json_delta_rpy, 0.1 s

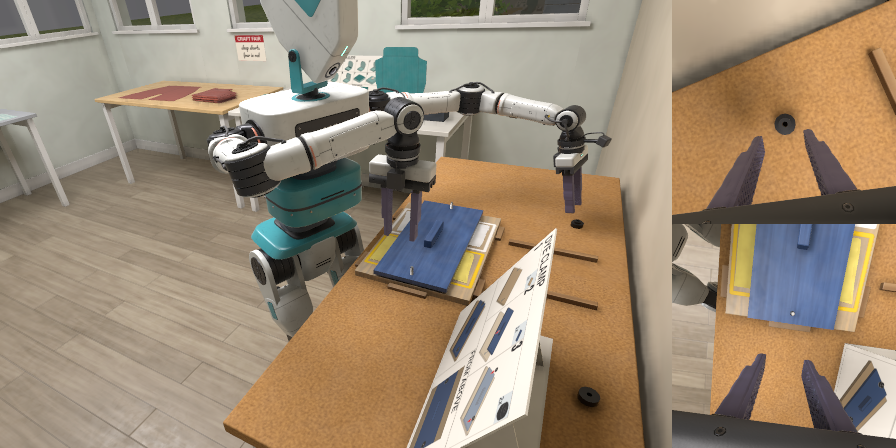R 446 -37 193, -1 0 -100, 91 42 -1, 48. L 532 592 63, 23 4 -97, 18 -98 0, 52. Base. Camera 1007 -598 679, -71 49 -50, 60 80 -6

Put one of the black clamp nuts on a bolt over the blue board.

{"left": {"position": {"x": 5.0, "y": 0.2, "z": -11.5}, "rotation": {"roll": -0.1, "pitch": 0.1, "yaw": 0.5}, "grip": 0.43}}
